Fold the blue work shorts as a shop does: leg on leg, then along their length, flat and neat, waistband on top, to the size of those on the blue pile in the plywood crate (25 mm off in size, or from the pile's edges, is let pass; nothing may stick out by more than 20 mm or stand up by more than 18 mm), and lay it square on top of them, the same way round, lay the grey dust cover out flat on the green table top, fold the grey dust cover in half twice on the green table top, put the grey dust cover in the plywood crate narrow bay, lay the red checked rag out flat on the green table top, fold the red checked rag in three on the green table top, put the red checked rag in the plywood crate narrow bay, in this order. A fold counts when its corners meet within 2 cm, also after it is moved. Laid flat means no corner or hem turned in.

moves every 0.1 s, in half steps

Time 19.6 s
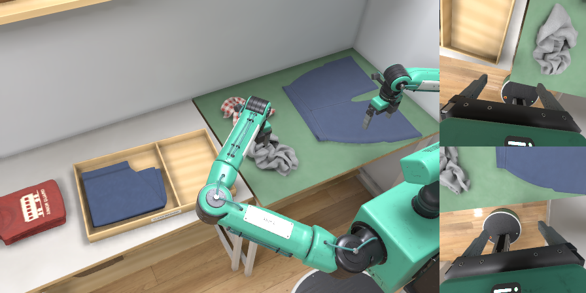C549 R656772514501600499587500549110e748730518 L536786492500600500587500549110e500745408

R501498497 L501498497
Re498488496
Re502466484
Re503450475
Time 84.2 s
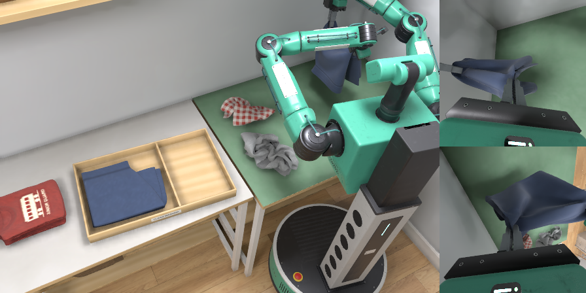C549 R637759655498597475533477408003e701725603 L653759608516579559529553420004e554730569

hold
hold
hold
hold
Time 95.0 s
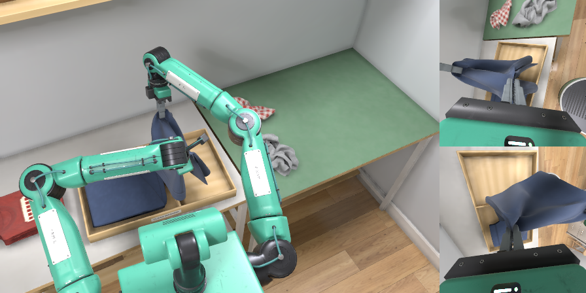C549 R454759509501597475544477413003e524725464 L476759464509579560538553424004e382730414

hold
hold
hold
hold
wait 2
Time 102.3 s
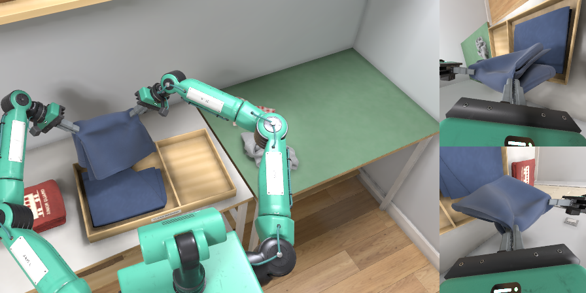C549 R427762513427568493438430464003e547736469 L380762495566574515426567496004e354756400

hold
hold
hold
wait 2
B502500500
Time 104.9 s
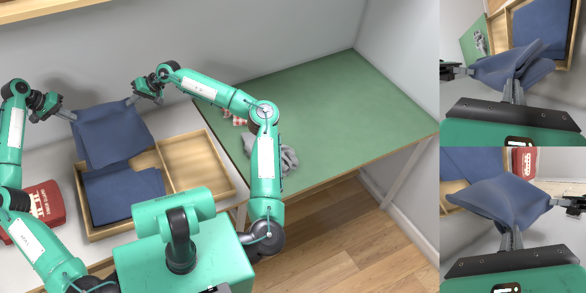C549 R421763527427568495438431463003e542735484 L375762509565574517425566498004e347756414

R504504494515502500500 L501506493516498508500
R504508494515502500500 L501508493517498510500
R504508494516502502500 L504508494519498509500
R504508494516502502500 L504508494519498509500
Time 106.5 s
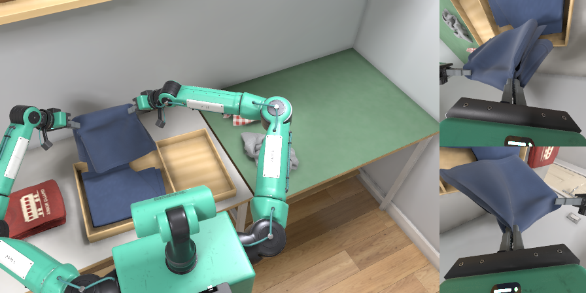C549 R423769525425562523438447442003e552728481 L376769507546573550412544517004e334767396

hold
R503498497502500499500
hold
hold
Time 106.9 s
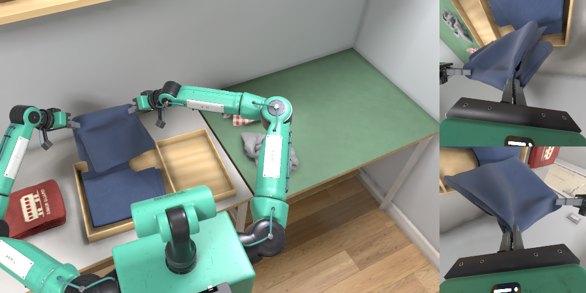C549 R423769525425563523438447442003e552728481 L376769507546573550412544517004e334767396

R501496497
hold
hold
hold
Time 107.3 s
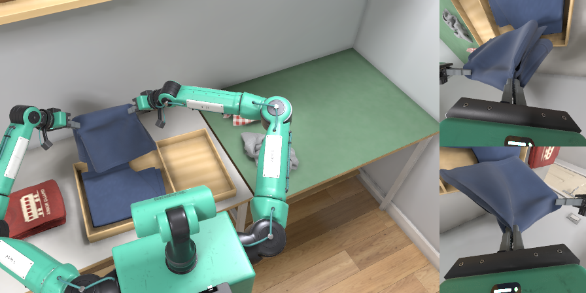C549 R423769525425563523438447442003e552728481 L376769507546573550412544517004e334767396

hold
hold
hold
hold
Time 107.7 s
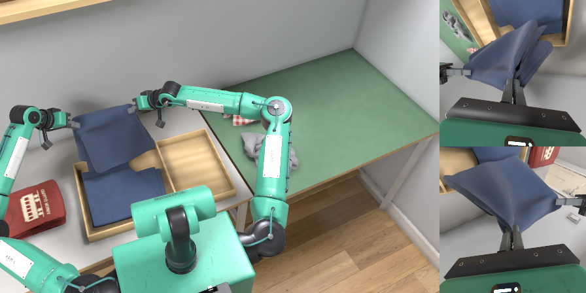C549 R423769525425563523438447442003e552728481 L376769507546573550412544517004e334767396

hold
hold
hold
hold
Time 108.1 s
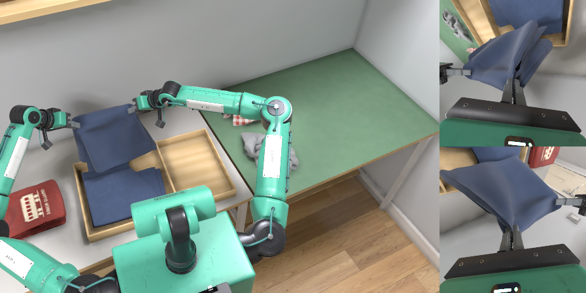C549 R423769525425563523438447442003e552728481 L376769507546573550412544517004e334767396

hold
hold
hold
hold
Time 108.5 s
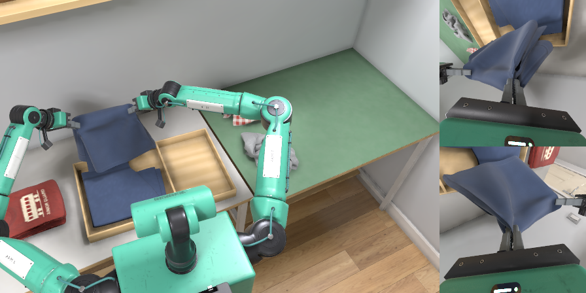C549 R423769525425563523438447442003e552728481 L376769507546573550412544517004e334767396

hold
hold
hold
hold
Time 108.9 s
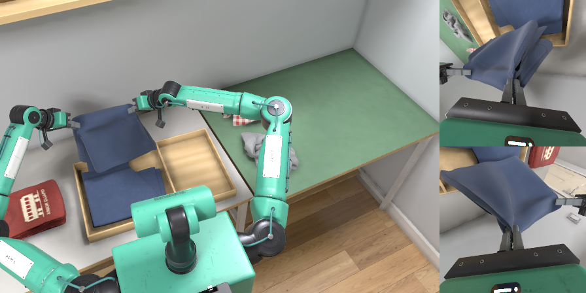C549 R423769525425563523438447442003e552728481 L376769507546573550412544517004e334767396

hold
hold
hold
hold
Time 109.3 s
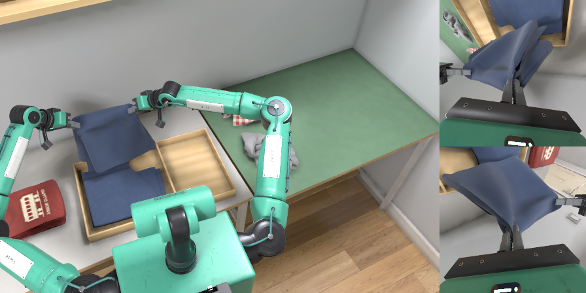C549 R423769525425563523438447442003e552728481 L376769507546573550412544517004e334767396

hold
hold
hold
hold
hold
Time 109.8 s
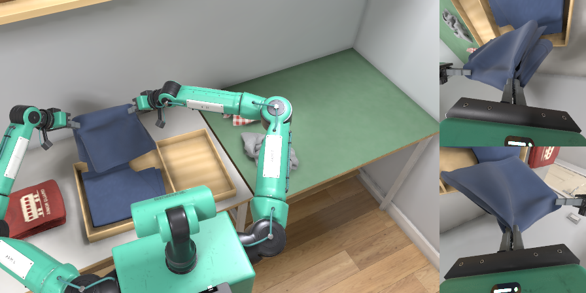C549 R423769525425563523438447442003e552728481 L376769507546573550412544517004e334767396

hold
hold
hold
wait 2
R503504497 L501504497
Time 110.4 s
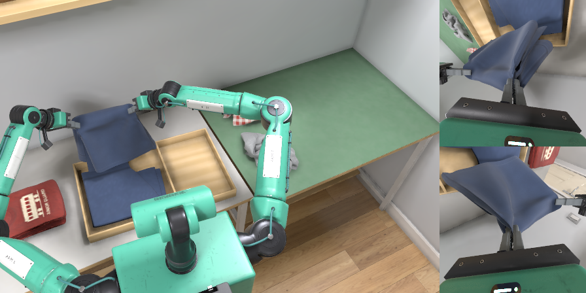C549 R423769525425563523438447442003e552728481 L376769507546573550412544517004e334767396

R503514497 L501512497
R503524497 L503524497
R502530495 L502530495
R503532492 L503532492
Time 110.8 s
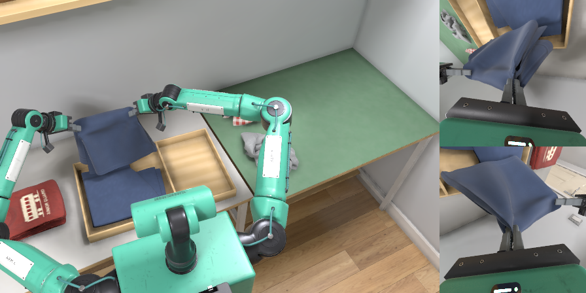C549 R423774524425563523438447442003e552730481 L376774506546573550412544516004e333769395

R504530490 L504528490
R504526490 L504526490
R505524487 L504524488
R506522484 L506522484
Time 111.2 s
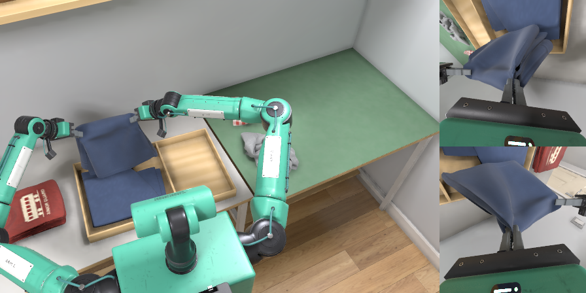C549 R423780522425563523438447442003e552731482 L376780505546573550412544517004e332773392

R509518481 L509520479
R511516474 L511514474
R514514470 L511512469
R513512469 L513510469
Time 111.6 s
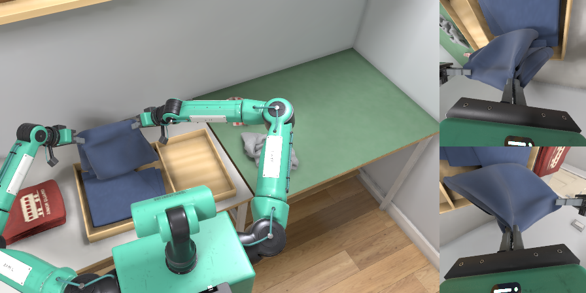C549 R425784518425562523438447442003e554730481 L378784500546573550412544516004e330775388

R513510469 L513510469e491504478
R513508469499500498500 L511508469e491502478
R512506467497500499500 L513506469e492504480
R512506467e506492493 L512504467e493504479
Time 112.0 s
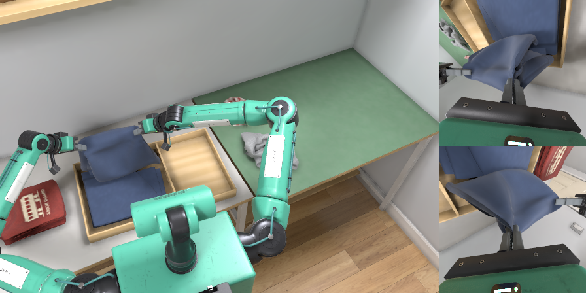C549 R427786512426563523438447442003e557728480 L380787494546573550412544517004e328776382

R513506469e506490493 L513504469e492502480
R513504469e507492495 L513504469
R513508469e508500499 L513506469
R514510470499500498500e506496498 L512508471
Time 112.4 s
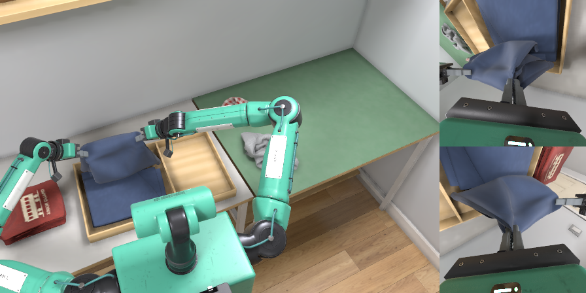C549 R430788506426563522438447443003e559726479 L383788487546573550412544517004e326776377

R512512471 L510512472
R512512471 L512514471
R512516471 L510514472
R512518471499500498500 L511514474
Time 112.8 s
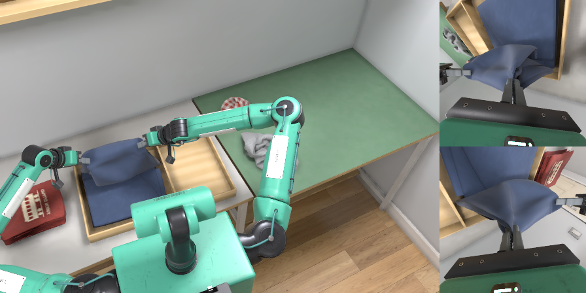C549 R432791500426564522437447443003e560726478 L385791482546573550412544517004e325777372

R511518474 L511516474
R511518474 L511518474
R511520474 L511520474
R511518478499502498500e502512504 L510518476
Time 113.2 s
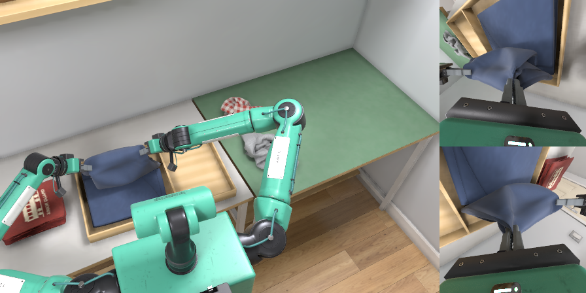C549 R434795495427565522437447443003e562729479 L387796477546573550412544517004e324778368

R508516482e497506503 L507516480
R505512485 L507512486
R505510487 L506508489
hold
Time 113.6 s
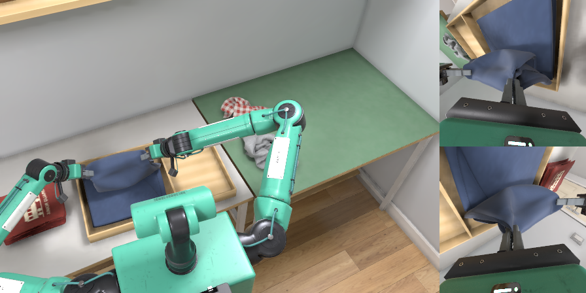C549 R435799492428565522436448444003e562731480 L388799474546573550412544517004e323779365

R503500497 L503500497
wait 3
L501496497
hold
R503498497 L503498497
